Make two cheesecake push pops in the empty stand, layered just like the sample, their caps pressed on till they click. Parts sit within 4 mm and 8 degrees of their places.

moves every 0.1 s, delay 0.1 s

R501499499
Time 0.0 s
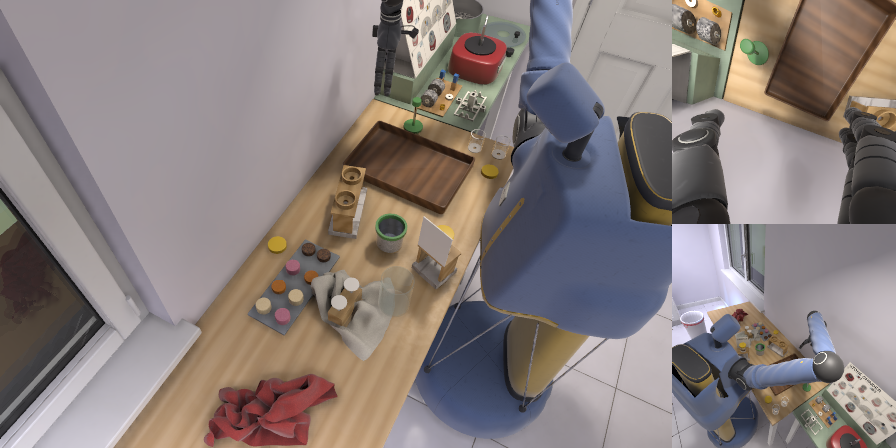C552 R535752595500600500480500402152t500408677i515590678m485590678e644648617

R501497498
R501493498e500497502
R501488498e500491502
R501483499e499486503
R501479499e499483503
R501475499e500480501
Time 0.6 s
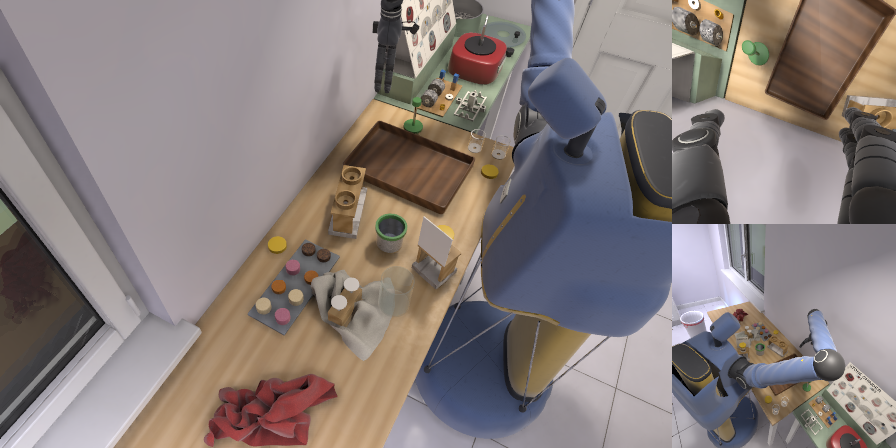C552 R535746595500600500480500402152t500408677i515590678m485590678e644642617

R501473498e501479500
R501473498e501479500
R501475498e500480501
R501477499e500481502
R501479499e499482503
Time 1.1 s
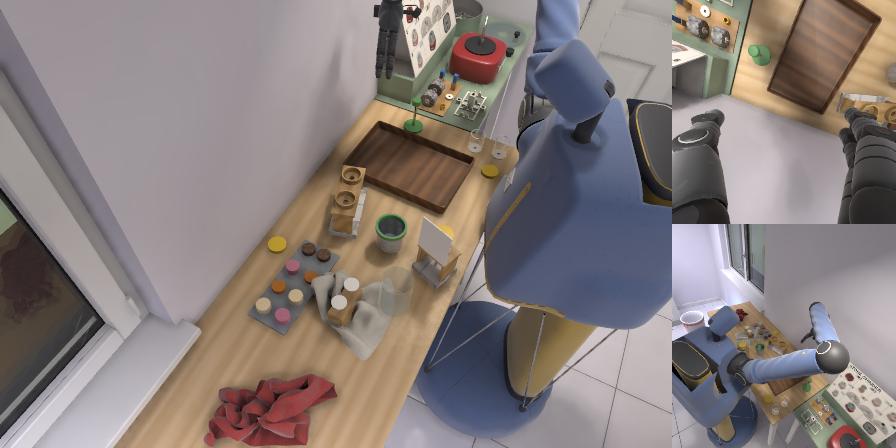C552 R535733595500600500480500402152t500408677i515590678m485590678e644630616

R501478499e499481503
R501477498e500480502
R501477498e500480502
R501477498e500481502
R501478498e499482503
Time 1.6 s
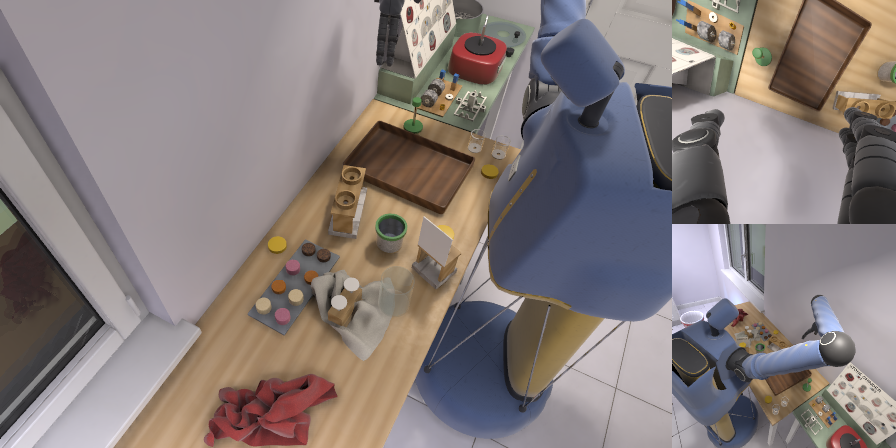C552 R535722595500600500480500402152t500408677i515590678m485590678e644619616

R501478499e500481502
R501478499e500481502
R501478498e500481503
R501477498e499481503
R501477498e499480503
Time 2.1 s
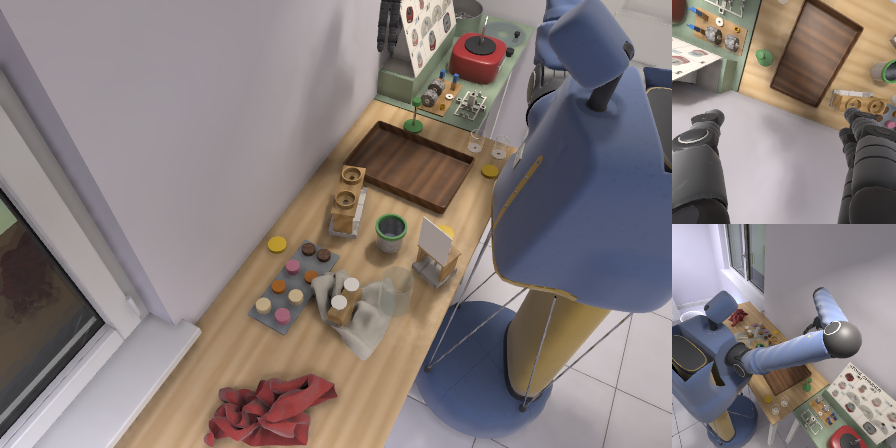C552 R535711595500600500480500402152t500408677i515590678m485590678e644608617

R501476498e500480502
R501477498e500481502
R501478499e500482502
R501479499e500482503
R501480498e499482503
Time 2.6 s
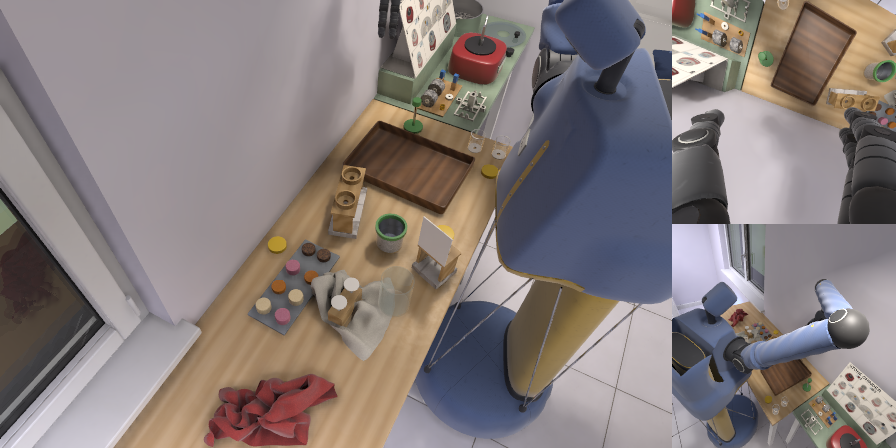C552 R535700595500600500480500402152t500408677i515590678m485590678e644597616

R501483498e498483505
R501488498e499488505
R501493498e499495504
hold
hold
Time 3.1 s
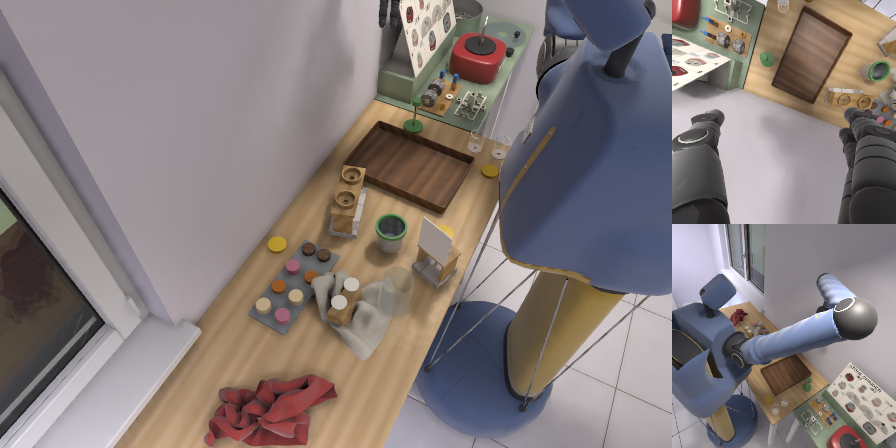C552 R535694595500600500480500402152t500408677i515590678m485590678e643591617

hold
B499504497
B497511492
B495518487
B494524483
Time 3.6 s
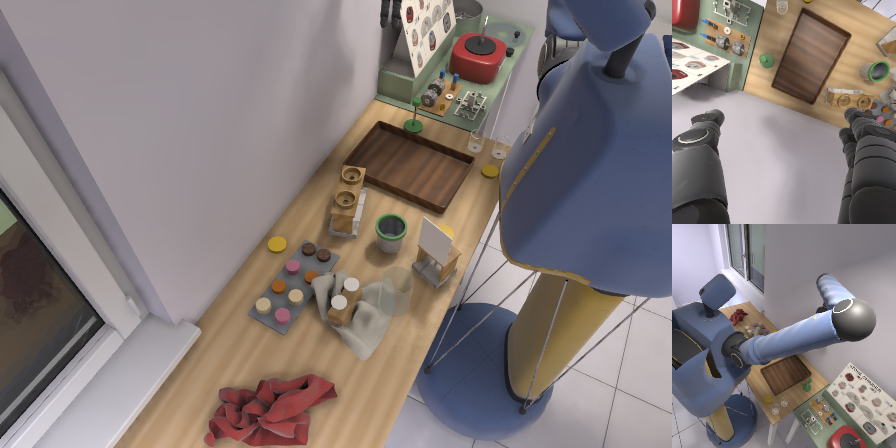C552 R538695594500600500478500402152t500408677i515590678m485590678e647591613

B492531478
B490538473
B489544469
B488549465
B487554461
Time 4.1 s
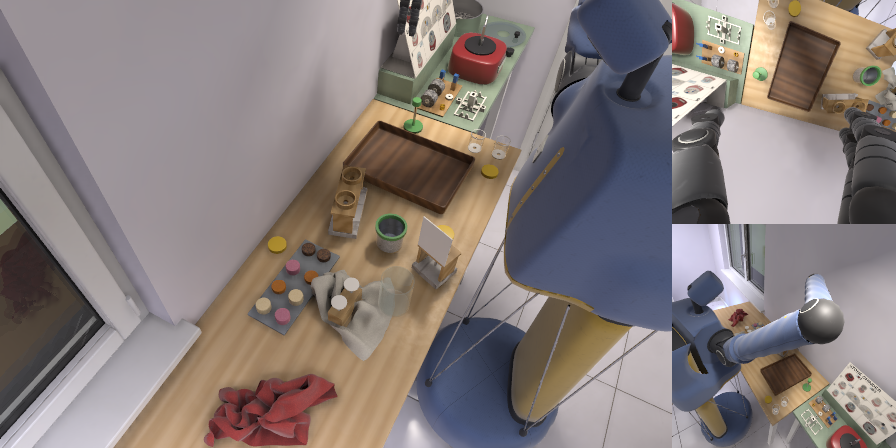C552 R553694582500600500468500405152t500408677i515590678m485590678e663591591

B486558457
B485562455
B484566453
B484569451
B483572449
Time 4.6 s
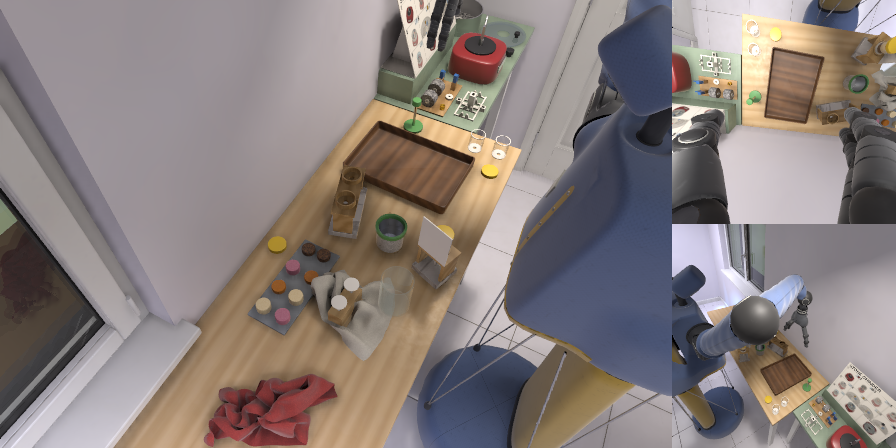C552 R574694562500600500453500412152t500408677i515590678m485590678e684591552

B483572448
B483573447
B483573448
B483573448
B484571449
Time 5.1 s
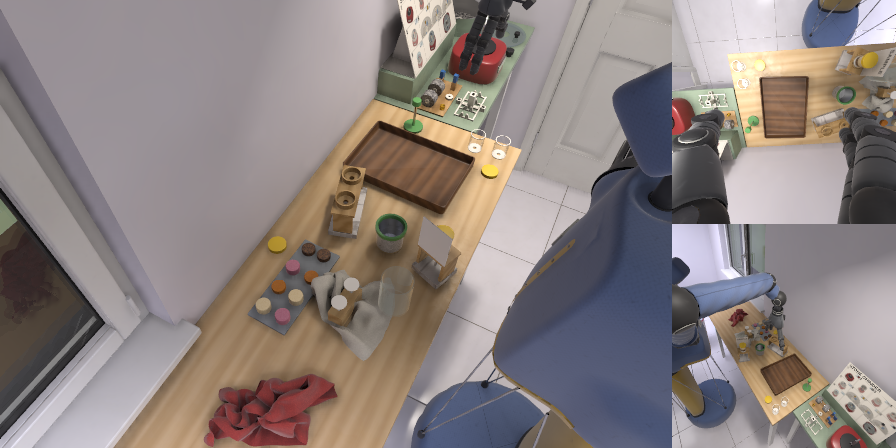C552 R594694534500600500437500422152t500408677i515590678m485590678e700591504

B484569450
B484566453
B485563455
B486559458
B487555461
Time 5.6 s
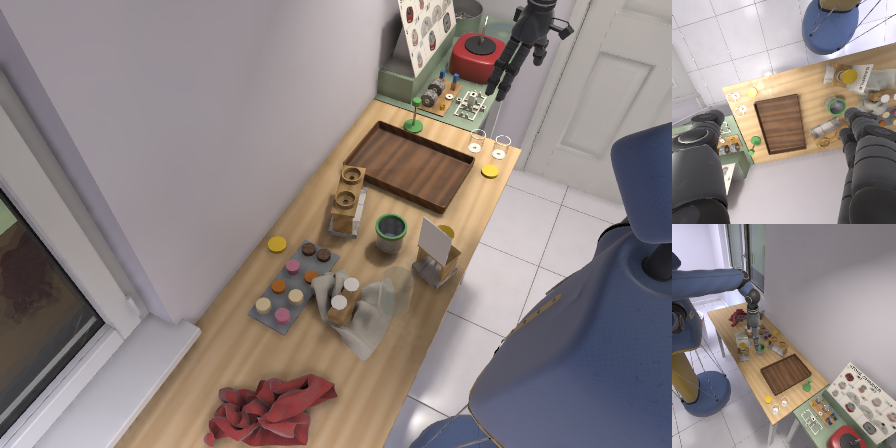C552 R607694506500600500425500434152t500408677i515590678m485590678e707591458

R500499499 B488549465
B489543469
B490537473
B492532477
B494525482
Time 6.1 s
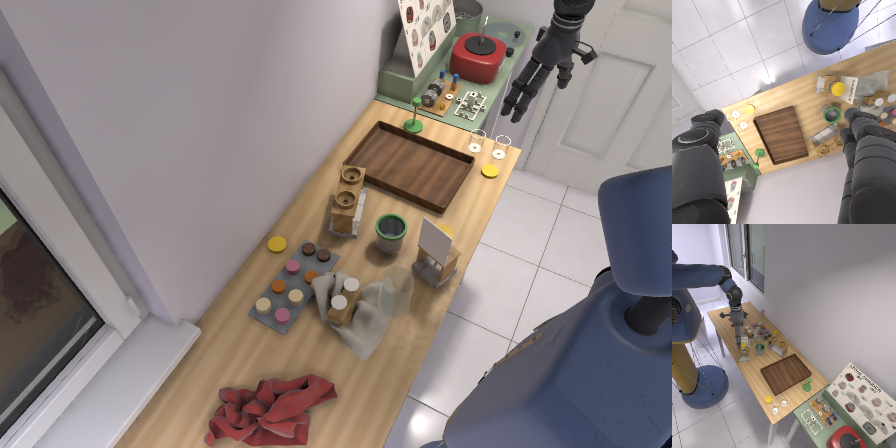C552 R613694488500600500418500443152t500408677i515590678m485590678e707591429

B495518487
B497511492
hold
hold
hold
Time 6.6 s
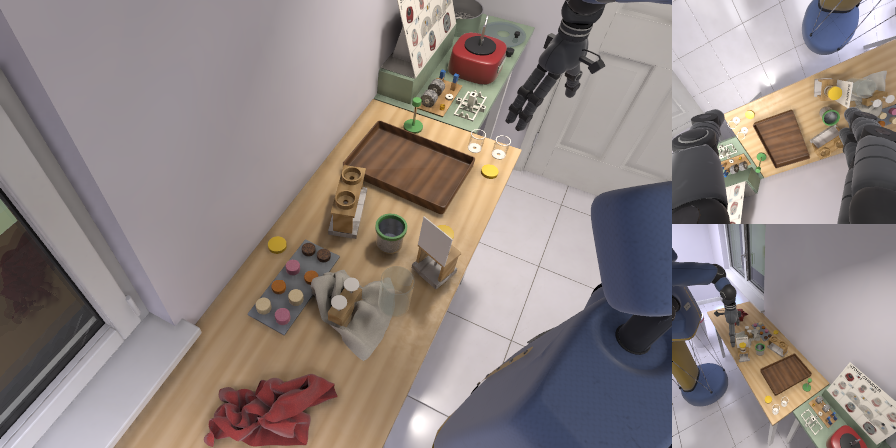C552 R614694483500600500416500445152t500408677i515590678m485590678e706591422

hold
R499497496
R500497497
R502498499
R504498501501501501500
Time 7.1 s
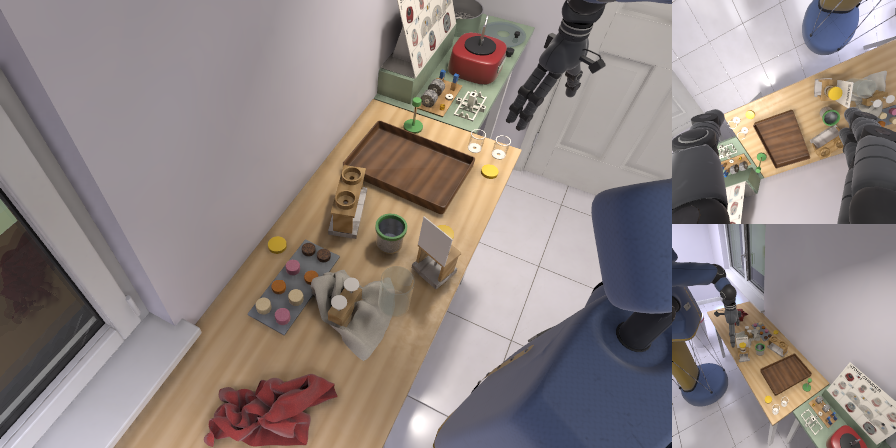C552 R615694483500600500416500445152t500408677i515590678m485590678e707591422

R506498503
R508498503500502501500
R508498503500502501500
R508498503501502502500e510505496
R510497504
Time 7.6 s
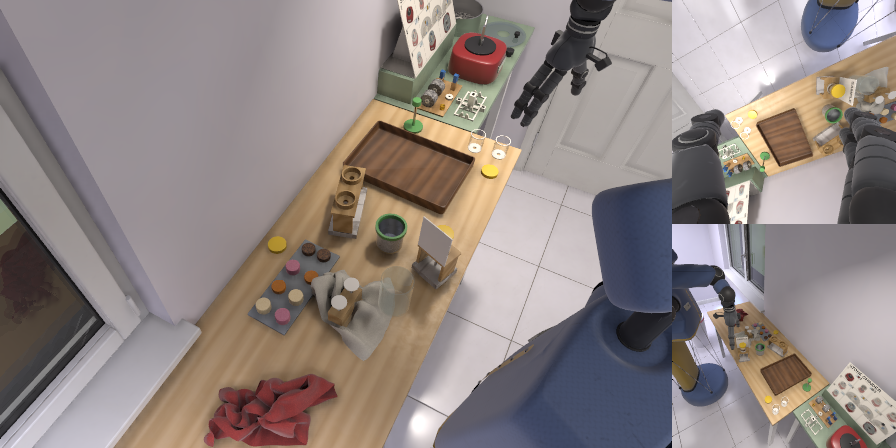C552 R619694486497600501415498448152t500408677i515590678m485590678e711593420

R512497505501502502500
R512498506501502502500
R514499506501503502500
R515499507501503502500e513508495
R516499507501503502500
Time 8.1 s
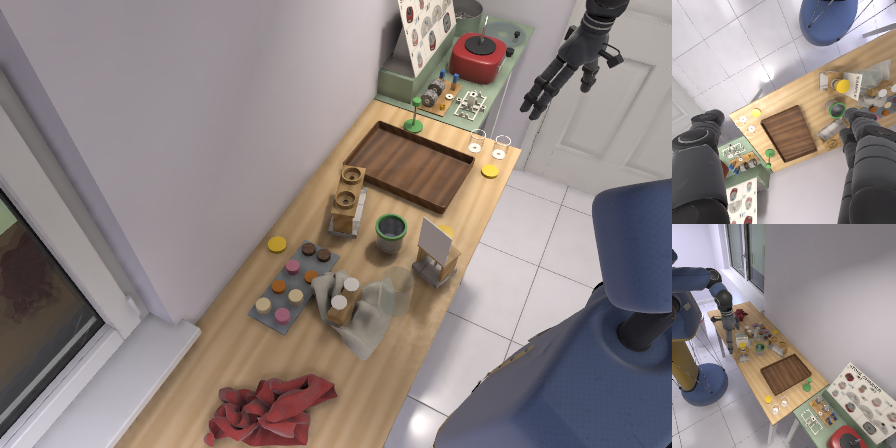C552 R626694490493600502413495451152t500408677i515590678m485590678e718597418

R517499507501503502500
R518500507501503502500
R519501508501503502500e517512494
R520502508501503503500e517512493
R521502508501503503500
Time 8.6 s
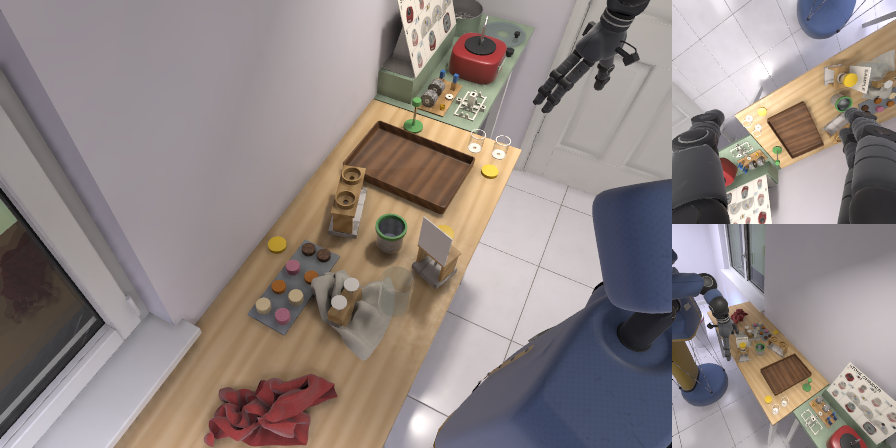C552 R636695495489599504411491456152t500408677i515590678m485590678e726602414

R521504508501503503500
R522505508501503502500
R522506508501503503500
R522507508501504503500e519519494
R523508508501504503500
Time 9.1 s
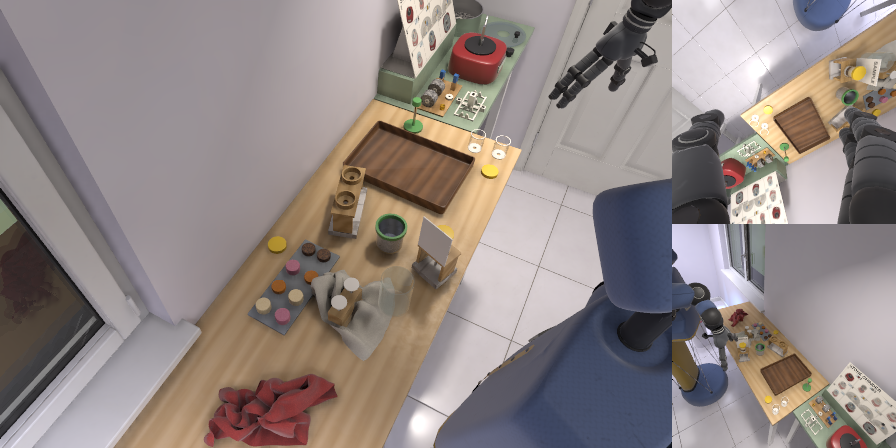C552 R648698500482598506409486461152t500408677i515590678m485590678e736612411

R523509507501503503500
R522511507501503503500
R522514508500503503500
R521515508500503503500
R520516507500502503500e516525500
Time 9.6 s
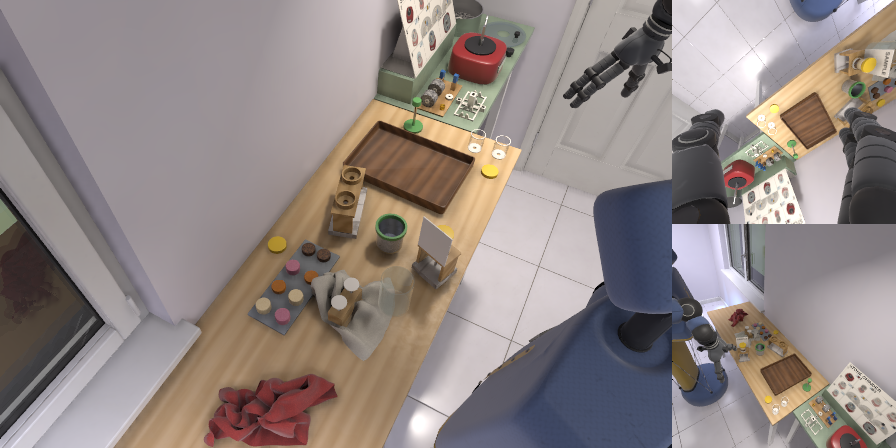C552 R660706505476597507408480466152t500408677i515590678m485590678e745623408

R520517507500502503500e516527500
R519519507500502503500e515528501
R518521506500503503500e514528502
R516522506500502503500e513528503
R515523506499502503500e512530504
